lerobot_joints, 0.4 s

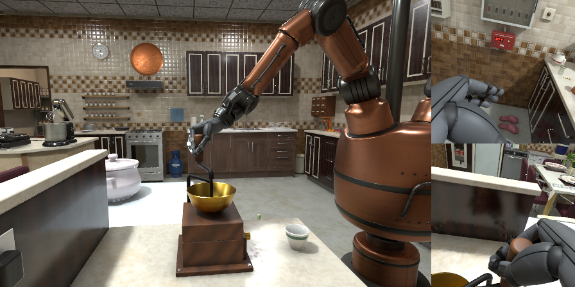R joints 39 39 -54 105 -37 -34 104, 199 -742 1158, 59 -22 -78, -35 -94 0, 0, tips 13 38 103, 14 45 106, 4 40 104, -8 37 46. L joints -16 6 -6 141 -6 -21 55, 447 53 1347, 32 -78 -54, -90 -43 9, 81, tips 13 10 103, 18 -89 104, 3 -89 105, -11 -90 102. Torso joints 359. Camera 851 -759 1264, -99 10 -13, 10 99 0
{"right_j1.pos": 38.8, "right_j2.pos": 38.5, "right_j3.pos": -54.1, "right_j4.pos": 104.9, "right_j5.pos": -36.7, "right_j6.pos": -34.1, "right_j7.pos": 104.0, "right_grip.pos": 0, "right_thumb_x.pos": 13.0, "right_thumb_y.pos": 38.2, "right_thumb_z.pos": 102.9, "right_index_x.pos": 14.5, "right_index_y.pos": 44.8, "right_index_z.pos": 105.9, "right_middle_x.pos": 4.3, "right_middle_y.pos": 40.3, "right_middle_z.pos": 103.8, "right_ring_x.pos": -8.4, "right_ring_y.pos": 36.5, "right_ring_z.pos": 46.2, "left_j1.pos": -16.2, "left_j2.pos": 5.6, "left_j3.pos": -6.2, "left_j4.pos": 140.5, "left_j5.pos": -6.0, "left_j6.pos": -20.6, "left_j7.pos": 55.3, "left_grip.pos": 100, "left_thumb_x.pos": 12.6, "left_thumb_y.pos": 10.3, "left_thumb_z.pos": 103.3, "left_index_x.pos": 17.8, "left_index_y.pos": -89.0, "left_index_z.pos": 104.3, "left_middle_x.pos": 3.3, "left_middle_y.pos": -89.5, "left_middle_z.pos": 105.3, "left_ring_x.pos": -10.6, "left_ring_y.pos": -90.1, "left_ring_z.pos": 102.1, "t1.pos": 359.1}

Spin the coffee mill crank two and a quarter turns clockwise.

{"right_j1.pos": 24.8, "right_j2.pos": 35.8, "right_j3.pos": -61.2, "right_j4.pos": 122.4, "right_j5.pos": -23.8, "right_j6.pos": -40.4, "right_j7.pos": 92.2, "right_grip.pos": 0, "right_thumb_x.pos": 13.5, "right_thumb_y.pos": 51.6, "right_thumb_z.pos": 96.7, "right_index_x.pos": 15.9, "right_index_y.pos": 28.4, "right_index_z.pos": 98.8, "right_middle_x.pos": 4.2, "right_middle_y.pos": 34.4, "right_middle_z.pos": 100.4, "right_ring_x.pos": -9.1, "right_ring_y.pos": 36.1, "right_ring_z.pos": 47.3, "left_j1.pos": -15.8, "left_j2.pos": 5.5, "left_j3.pos": -6.1, "left_j4.pos": 140.5, "left_j5.pos": -7.0, "left_j6.pos": -20.5, "left_j7.pos": 56.1, "left_grip.pos": 100, "left_thumb_x.pos": 12.6, "left_thumb_y.pos": 10.3, "left_thumb_z.pos": 103.3, "left_index_x.pos": 17.8, "left_index_y.pos": -89.0, "left_index_z.pos": 104.3, "left_middle_x.pos": 3.3, "left_middle_y.pos": -89.5, "left_middle_z.pos": 105.3, "left_ring_x.pos": -10.6, "left_ring_y.pos": -90.1, "left_ring_z.pos": 102.1, "t1.pos": 358.7}
